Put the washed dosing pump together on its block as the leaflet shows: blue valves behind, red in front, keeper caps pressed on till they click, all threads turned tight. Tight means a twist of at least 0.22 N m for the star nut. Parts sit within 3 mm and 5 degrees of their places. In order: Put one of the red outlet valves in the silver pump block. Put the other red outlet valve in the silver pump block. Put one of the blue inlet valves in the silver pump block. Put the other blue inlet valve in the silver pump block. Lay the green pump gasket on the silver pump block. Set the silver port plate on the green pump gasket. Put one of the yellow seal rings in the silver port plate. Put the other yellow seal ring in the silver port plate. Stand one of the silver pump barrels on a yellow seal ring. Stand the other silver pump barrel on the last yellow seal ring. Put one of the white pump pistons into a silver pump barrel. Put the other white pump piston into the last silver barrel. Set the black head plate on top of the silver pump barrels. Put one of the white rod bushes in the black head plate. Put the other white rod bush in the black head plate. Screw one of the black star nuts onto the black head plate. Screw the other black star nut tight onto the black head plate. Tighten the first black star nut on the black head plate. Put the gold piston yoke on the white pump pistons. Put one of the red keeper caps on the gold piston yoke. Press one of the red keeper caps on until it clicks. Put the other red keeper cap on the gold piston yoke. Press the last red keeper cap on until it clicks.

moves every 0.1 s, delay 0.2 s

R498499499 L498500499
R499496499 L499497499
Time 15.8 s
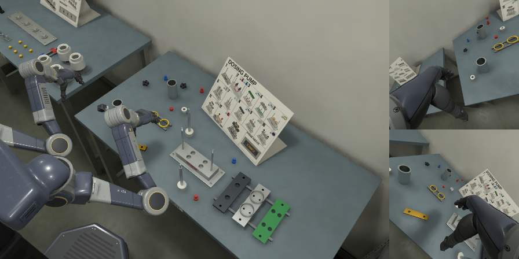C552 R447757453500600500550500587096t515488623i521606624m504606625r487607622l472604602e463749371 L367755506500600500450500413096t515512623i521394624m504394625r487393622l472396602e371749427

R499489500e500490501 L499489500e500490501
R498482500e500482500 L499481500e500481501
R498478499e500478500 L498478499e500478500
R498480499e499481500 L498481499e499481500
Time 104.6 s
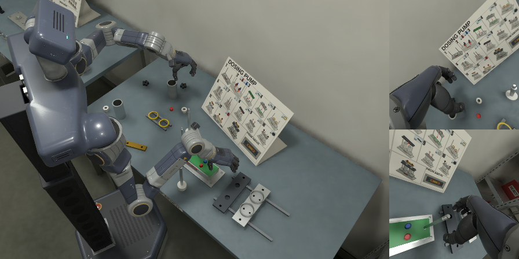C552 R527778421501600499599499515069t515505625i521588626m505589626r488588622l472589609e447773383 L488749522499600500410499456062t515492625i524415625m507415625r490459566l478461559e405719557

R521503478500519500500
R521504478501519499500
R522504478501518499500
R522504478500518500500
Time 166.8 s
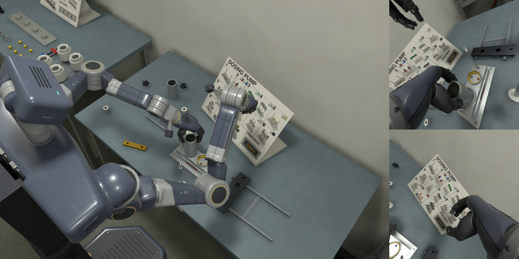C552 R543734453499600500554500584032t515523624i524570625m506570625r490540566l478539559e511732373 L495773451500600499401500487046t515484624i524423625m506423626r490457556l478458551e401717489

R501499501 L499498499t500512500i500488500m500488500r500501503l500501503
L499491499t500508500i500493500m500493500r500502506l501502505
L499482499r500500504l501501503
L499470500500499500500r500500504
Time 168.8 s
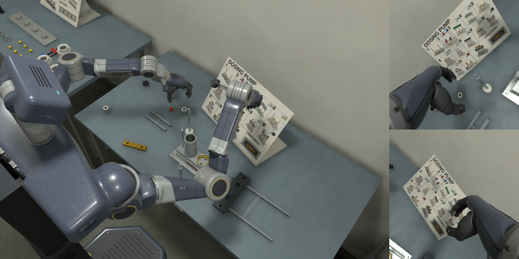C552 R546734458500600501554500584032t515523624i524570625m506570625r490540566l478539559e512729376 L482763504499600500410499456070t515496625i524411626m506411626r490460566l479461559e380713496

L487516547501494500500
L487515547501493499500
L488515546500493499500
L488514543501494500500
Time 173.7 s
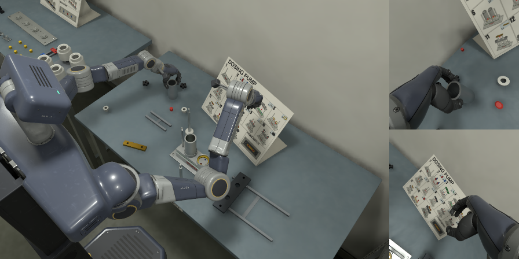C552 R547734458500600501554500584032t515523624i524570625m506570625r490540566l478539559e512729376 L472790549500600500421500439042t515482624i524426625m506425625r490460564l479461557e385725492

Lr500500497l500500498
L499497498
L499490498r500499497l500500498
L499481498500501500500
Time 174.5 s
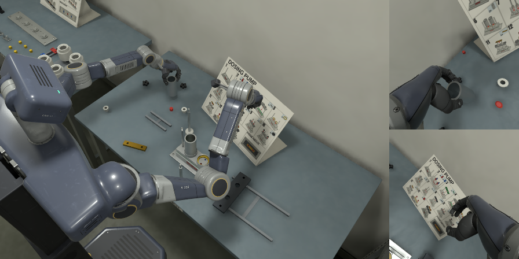C552 R547734458500600501554500584032t515523624i524570625m506570625r490540566l478539559e512729376 L472780549500600500420500439041t515482624i525427625m507425625r490459558l479460552e383722493

L492462461500504500500t505460486r499499499l500499499e476485505
L491471454500503500500e476488503
L490478450499503500500e480490502
L490479449499503500500e483491501
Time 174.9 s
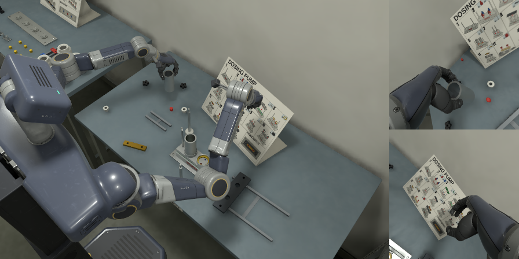C552 R547734458500600501554500584032t515523624i524570625m506570625r490540566l478539559e512729376 L470764538500600500418500443041t515482624i525427625m507425625r490458556l478459551e373713497

L490481448499503500500e485494500
L490481448499503500500e489493500
L490482447499503500500e492492500
L492482447500503500500e496490501
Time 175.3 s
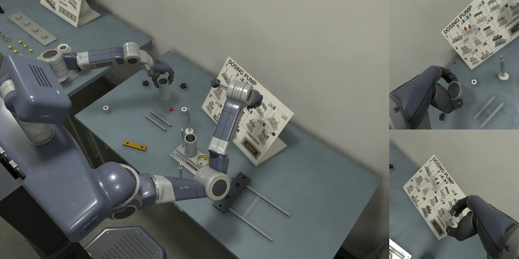C552 R547734458500600501554500584032t515523624i524570625m506570625r490540566l478539559e512729376 L465755514500600500415500447041t515482624i525427625m507426625r490458556l478458551e364710497

L496480448500503500500e506489501
L502480448499503501500e515490502
L511479450499503500500t506459485i496521494r500499500e525487503
L519481452499503500500e536486502
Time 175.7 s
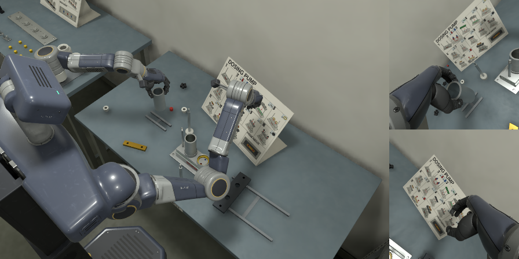C552 R547734458500600501554500584032t515523624i524570625m506570625r490540566l478539559e512729376 L462747492500600500413500451041t515482624i525427625m507426625r490458556l478458551e361706497

L529479457500503500500e544484500
L535479461500503500500e550484496
L536482463500503500500e551489492
L537481463500503500500e550488488
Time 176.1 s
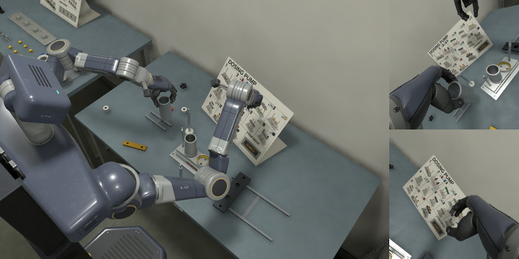C552 R547734458500600501554500584032t515523624i524570625m506570625r490540566l478539559e512729376 L471739473500600500411500455041t518483624i524426625m507426625r490457556l478458551e375699498

L537480464500503500500t502459485m499521493e549487484
L536481464500503499500e547488480
L536482465500503499500e543488478
L536485465500503499500e540491476
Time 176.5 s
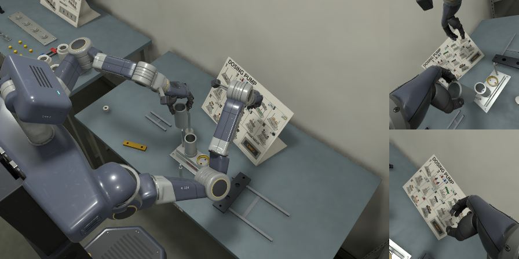C552 R547734458500600501554500584032t515523624i524570625m506570625r490540566l478539559e512729376 L488732457499600500409499459041t518483624i524426625m506426625r490457556l478458551e397694492

L532495469500503500500e537497475
L526507474500503500500t501459485e529504479
L518522482500503499500e517513488
L511535489500503499500e510521494
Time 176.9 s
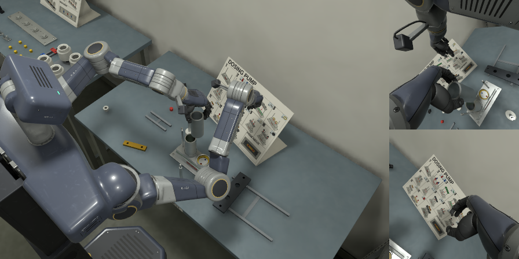C552 R547734458500600501554500584032t515523624i524570625m506570625r490540566l478539559e512729376 L502728444499600500407499463041t518483624i524426625m506426626r490457556l478458551e415690482

L503546495500503499500e504525499
L499550498500503499500e497526503
L497548500500503499500e496526503
L497542500e497525501
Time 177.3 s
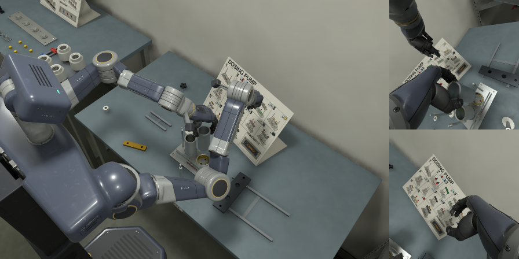C552 R547734458500600501554500584032t515523624i524570625m506570625r490540566l478539559e511729376 L508746438499600500405499468041t516483624i524427625m506426626r490457556l478458551e420697478

L498530499500501500500e498517500
L498519499500501500500e500509499
L498507499
L498500500
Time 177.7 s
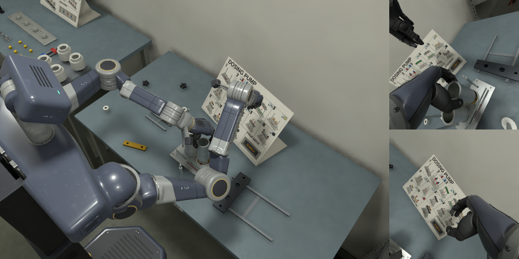C552 R547734458500600501554500584032t515523624i524570625m506570625r490540566l478539559e512729376 L508763438499600500405499470041t516482624i524427625m506426626r490457556l478458551e419707479

hold
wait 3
Lt502459485
hold
hold
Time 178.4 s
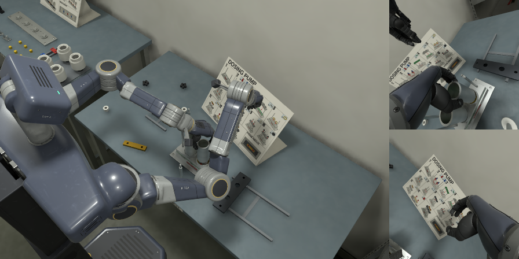C552 R547734458500600501554500584032t515523624i524570625m506570625r490540566l478539559e512729376 L508765438500600500404500470041t516483624i524427625m506426626r490457556l478458551e419708479

hold
hold
L497498500
hold
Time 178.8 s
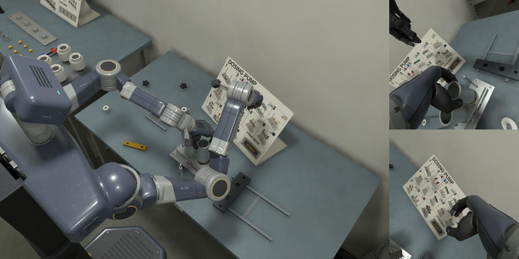C552 R547734458500600501554500584032t515523624i524570625m506570625r490540566l478539559e512729376 L508765438500600500404500470041t515482624i524427625m506425626r490457556l478458551e419708479

hold
hold
L499499500502500500500
L500501500503500500500
L500504500
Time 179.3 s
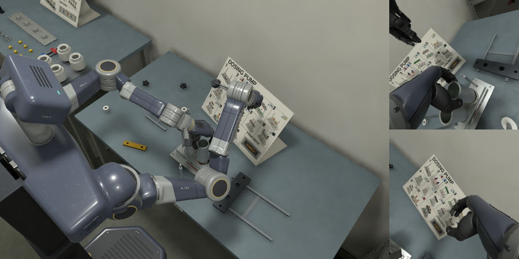C552 R547734458500600501554500584032t515523624i524570625m506570625r490540566l478539559e512729376 L508765438500600500404500470041t514482624i524427625m506425626r490457556l478458551e419708479

L499507500501500500500
L498509500
L498510500
L498509500
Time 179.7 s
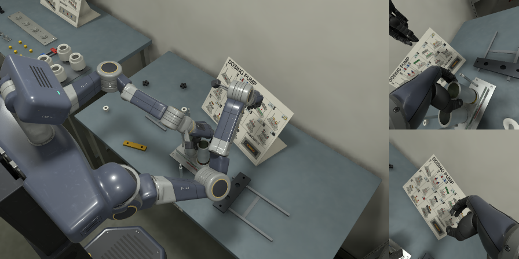C552 R547734458500600501554500584032t515523624i524570625m506570625r490540566l478539559e512729376 L508767439499600503404500470041t514482624i524427625m506425626r490457556l478458551e420709478

L498506500
L498503499
hold
hold
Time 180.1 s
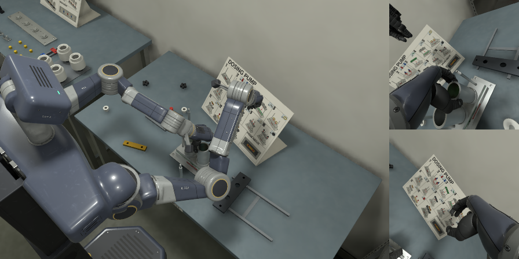C552 R547734458500600501554500584032t515523624i524570625m506570625r490540566l478539559e512729376 L508772439499600503405500470041t514482624i524427625m506425626r490457556l478458551e420712477

hold
L498499500t501478495i499511498m500511497
Lt500501500i500501500m500501500
Lt500501500i500498500m500499500
Lt500502500i500497500m500498500
Lt500502500i500496500m500497500
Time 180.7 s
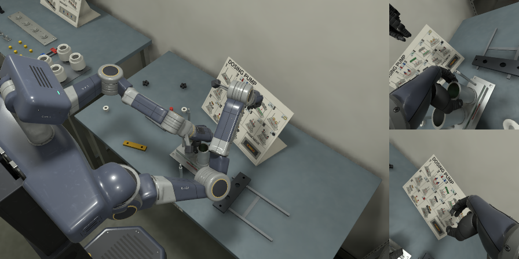C552 R547734458500600501554500584032t515523624i524570625m506570625r490540566l478539559e512729376 L508773439500600503405500470044t514485624i524426625m506424626r490457556l478458551e420712477

Lt500507500i499493500m500493500r500501502l500501501
Lt500509500i499490500m500490499r500500504l501503503
Lt500506500i500494500m500494499r500501503l501502505
Lt501502500r500502506
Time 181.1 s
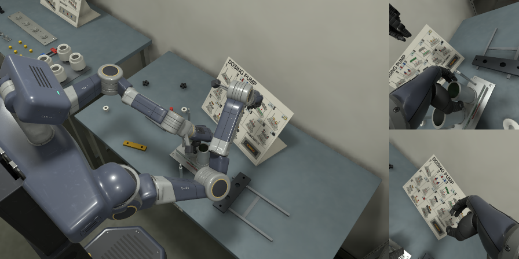C552 R547734458500600501554500584032t515523624i524570625m506570625r490540566l478539559e512729376 L508772439499600503405500470056t514489624i524419625m506418626r490458557l478459551e420712477

Lt501499500r500502505l500500502
Lr500501505l500500502
Lt500499500r500500502
Lr500500502l501500502
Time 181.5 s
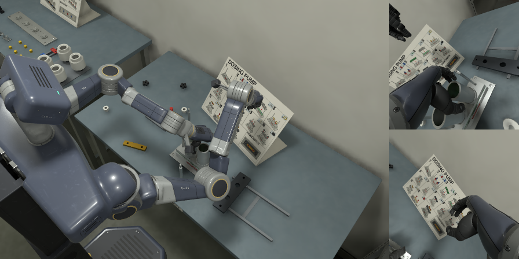C552 R547734458500600501554500584032t515523624i524570625m506570625r490540566l478539559e512729376 L508773439499600503405500470063t515493624i524415625m506414625r490460564l478461556e420712477

hold
Ll500500502
hold
L499495500l500500501
L499487500e501491501
L498480500500501500500
L496477500500502500500
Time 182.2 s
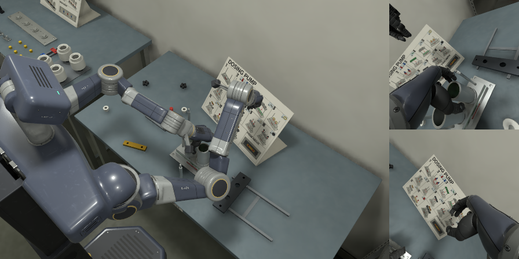C552 R547734458500600501554500584032t515523624i524570625m506570625r490540566l478539559e512729376 L508772439499600503405500470063t515492624i524415625m506414625r490460566l478461559e420712477

R494501502 L488478502499504500500
R488504506 L476483504499507500500
R477509512 L463489508500508500500e470493523
R466513518 L452496510500508500500e462495525
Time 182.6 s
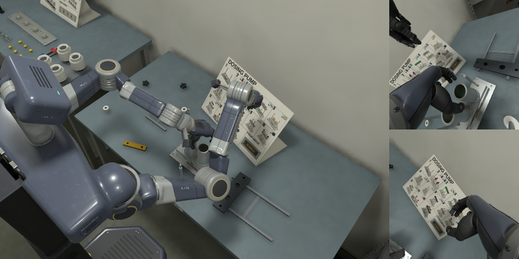C552 R546734458500600501554500584032t515523624i524570625m506570625r490540566l478539559e511729376 L506763439499600502404500474063t515492624i524415625m506414625r490460566l478461559e418707480

R459517521 L447500511499508501500
R455518523 L446501511499509501500
R453520524e487510514 L447502515499509500500e444502520
R453520524e487508514 L450503521499510500500e439500516
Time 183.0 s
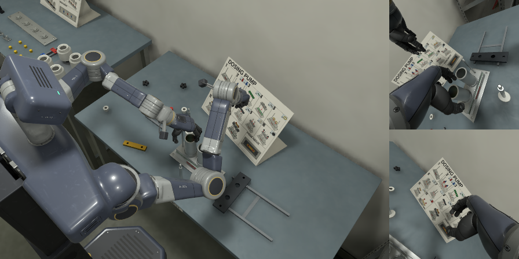C552 R534740465500600501554499584032t515523624i524570625m506570625r490540566l478539559e508734380 L488760443500600502401500485063t515492624i524415625m506414625r490460566l478461559e402706490

R454520524 L454504527499510501500e437499510
R454520524 L458503532499510501500e437498504
R455520523 L462503537499510501500e439495499
R459519520 L466503541499509500500e444496494
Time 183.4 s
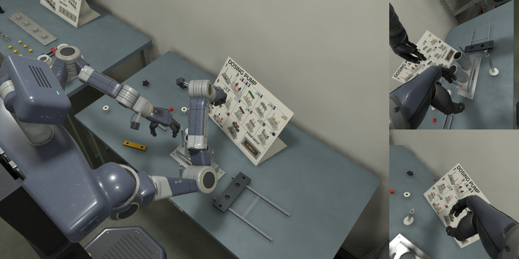C552 R514749476500600501554500584032t515523624i524570625m506570625r490540566l478539559e501738386 L467762452500600501400500500063t515492624i524415625m506414625r490460566l478461559e376706497

R467515516 L469502541500509500500
R477510511 L472502538500508501500
R487505506 L478502530500507501500
R495501501 L485501520500505500500
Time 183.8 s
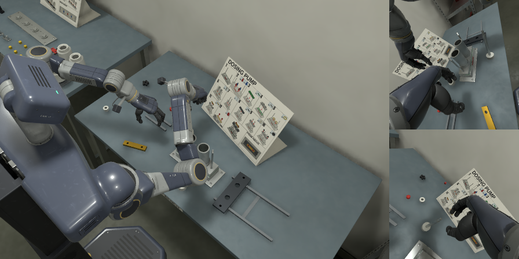C552 R497757485500600500554500584032t515523624i524570625m506570625r490540566l478539559e495741393 L451763470500600500401500514063t515492624i524415625m506414625r490460566l478461559e351705495

L492500510500503500500
L497500503
hold
hold
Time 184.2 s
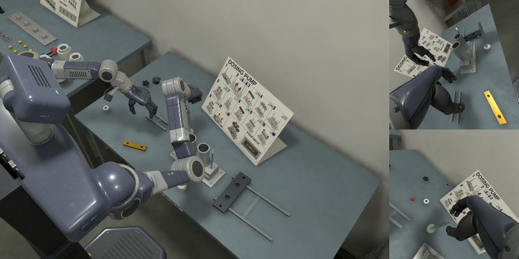C552 R493759487500600500554500584032t515523624i524570625m506570625r490540566l478539559e493741394 L444764480500600499402500521063t515492624i524415625m506414625r490460566l478461559e342708492

hold
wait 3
R501500498 L501500497
hold
hold
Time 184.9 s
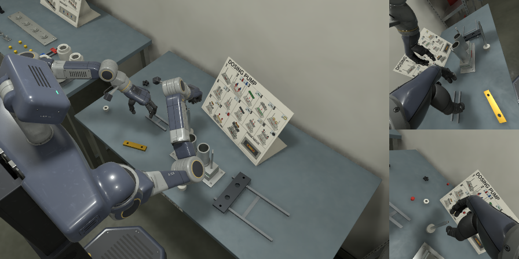C552 R493759487500600500554500584032t515523624i524570625m506570625r490540566l478539559e493741394 L444764480500600499402500521063t515492624i524415625m506414625r490460566l478461559e342708492

hold
R500507498
R500516498499500500500
R501523498
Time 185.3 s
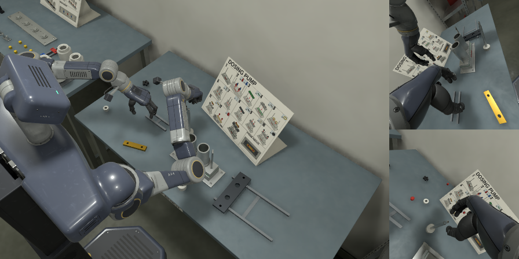C552 R493759487500600500554500584032t515523624i524570625m506570625r490540566l478539559e493741394 L444764480500600499402500521063t515492624i524415625m506414625r490460566l478461559e342708492

R501526498
R500524498
R499518498
R500509498
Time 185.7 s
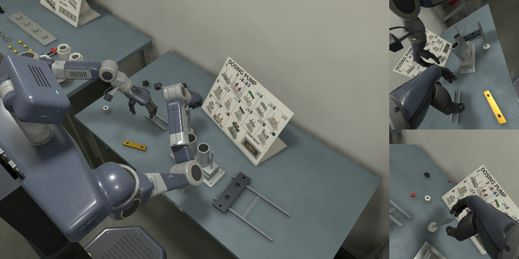C552 R494768487500600499554501584032t515523624i524570625m506570625r490540566l478539559e491745392 L444764480500600499402500521063t515492624i524415625m506414625r490460566l478461559e342708492

R500503498
hold
hold
Rt500505500i500495500m500496500
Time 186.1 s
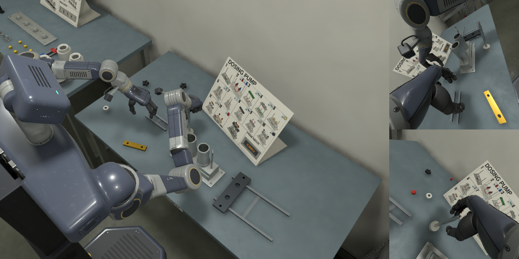C552 R494773487500600499554501584032t515523624i524570625m506570625r490540566l478539559e490747390 L444764480500600499402500521063t515492624i524415625m506414625r490460566l478461559e342708492

hold
Rt500505500i500495500m500496500
Rt500504500i500495500m500496500
Rt500504500i500495500m500496500
Rt500504500i500495500m500496500
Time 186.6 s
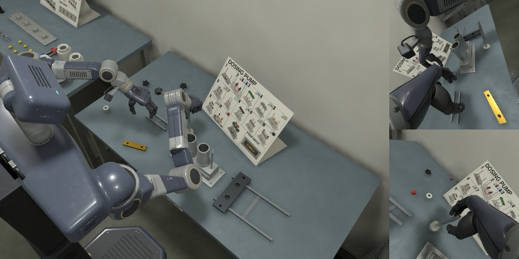C552 R494773487500600499554501584023t515528624i524565625m506566625r490540566l478539559e490747390 L444764480500600499402500521063t515492624i524415625m506414625r490460566l478461559e342708492

Rt499504500i500495500m500496500
Rt499504500i500495500m500496500
Rt500505500i500494500m500496500
Rt500505500i500494500m500496501
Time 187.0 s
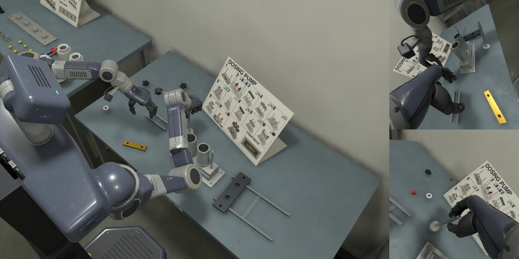C552 R494773487500600499554500584013t515533624i524559626m506561625r490540566l478539559e490747390 L444764480500600499402500521063t515492624i524415625m506414625r490460566l478461559e342708492

Rt500500499i499499500m500496501
Rt500499499i499500499m500495500
Rt500502499i499499499
Rt501508499i499494499m500499499
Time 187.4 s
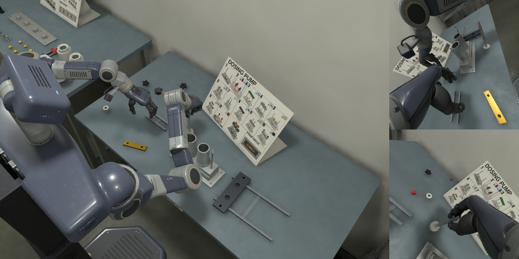C552 R493773487500600500554500584006t515535625i525556627m506556626r490540566l478539559e490747390 L444764480500600499402500521063t515492624i524415625m506414625r490460566l478461559e342708492

Rt501512497i499492498m500498498r500500497l501501498
hold
Rm499496498r500500497l501501497
Rr500500497
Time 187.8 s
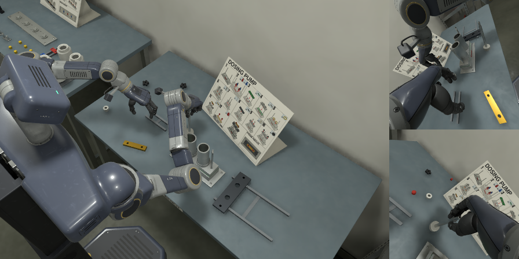C552 R494773487500600500554500584004t514536625i524555626m507555625r490540565l479539559e490747390 L444764480500600499402500521063t515492624i524415625m506414625r490460566l478461559e342708492

Rr500500497l500500498
hold
Rt503509498m500498499r500500497l500500498
R500496499 Lt500492500i500508500m500508500
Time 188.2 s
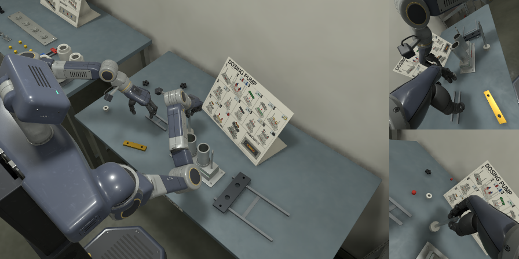C552 R494773487500600500554500584003t514537624i525554626m506554625r490540561l479540555e490747390 L444764480500600499402500521063t515492624i524415625m506414625r490460566l478461559e342708492

R500490499r500501498l500501498 Lt500488500i500512500m500512500
R500480499501499500500 Lt500489500i500512500m500512500
R500471498500498500500 Lt500491500i500506500m500505500
R500461498500497500500i498493498r500501499l500501498e510481509 L500499498t500497500i500504500m500504500
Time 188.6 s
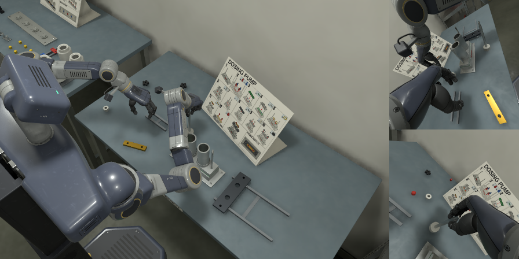C552 R494771487500600500554500584003t514537625i525555626m506554625r490540558l478541553e490747391 L444764480500600499402500521045t515483625i524424626m506423625r490460566l478461559e342708492

R499453498500495500500t503511496i498492497e511476511 Lt500497500
R501449496500494500500t503512496i497491497m500497499r500501499e510475512 Lt500494499i499505499m500505499r500500499
R501447494500494500500m500497498r499501499e510474511 Lt500499500i500501500m500501500r500500499
R503451489500494500500e510477507 Lr501500500
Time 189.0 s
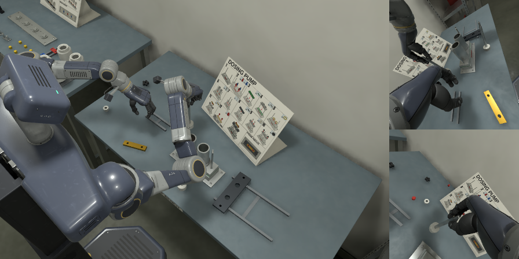C552 R494754487500600500548500587002t514537624i525555626m506554625r490541557l478542551e494740394 L444764480500600499402500521033t515478625i524429626m506429625r490460566l478461559e342708492

R505457481500494500500i498490496r500501499e512482500 Lr500500501
R508466471500495500500m500497499r500501499 Li500499500
R512473461500495500500
R515480454500494500500
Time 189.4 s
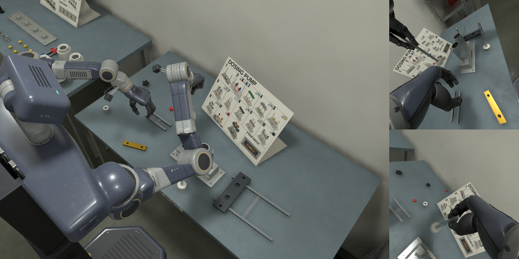C552 R495734481500600500540500591002t514537624i525554626m506554624r490542556l478542551e499731397 L444764480500600499402500521032t515477625i524430626m506430625r490460566l478461559e342708492

R516486450500494501500
R516489449500495501500
R516490449499495500500e517502465
R514492453499495500500e521495459
